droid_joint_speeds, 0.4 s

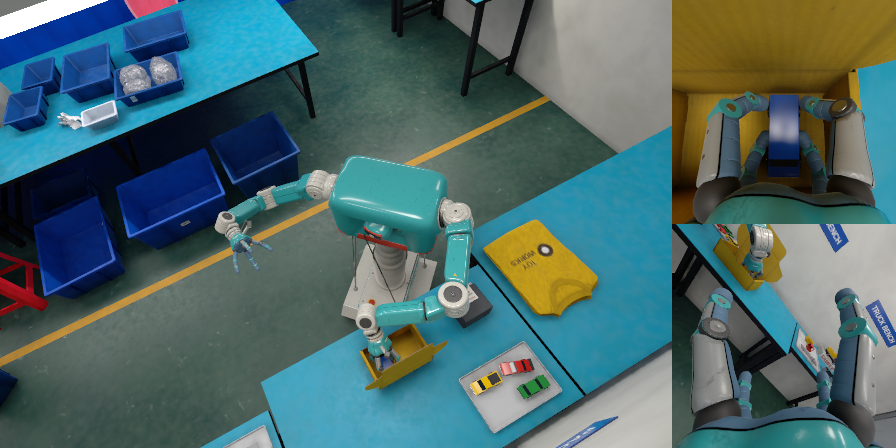R joints 3 56 32 106 130 -70 33, 418 -405 204, 50 86 -7, 86 -50 9, 126, tips 0 -73 123, 72 0 123, 0 72 123, -72 0 123. L joints 93 33 -84 85 -122 99 73, 587 172 45, 43 48 -77, 89 -8 45, 48, tips 0 32 123, 31 0 123, 0 -30 123, -30 0 123. Torso joints 318. Base. Camera 901 278 1522, -46 -28 -84, -35 93 -12

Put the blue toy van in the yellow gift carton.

[0.00, 0.00, 0.00, 0.00, 0.00, 0.00, 0.00, 0.00, 0.000, 0.000, 0.000, 0.000, 0.000, 0.000, 0.000, 0.000, 0.000, 0.000, 0.000, 0.000, 0.00, 0.00, 0.00, 0.00, 0.00, 0.00, 0.00, 0.39, 0.000, 0.017, 0.000, 0.017, 0.000, 0.000, 0.000, -0.042, 0.002, -0.041, 0.000, 0.002, 0.000, 0.000, 0.000, 0.000]
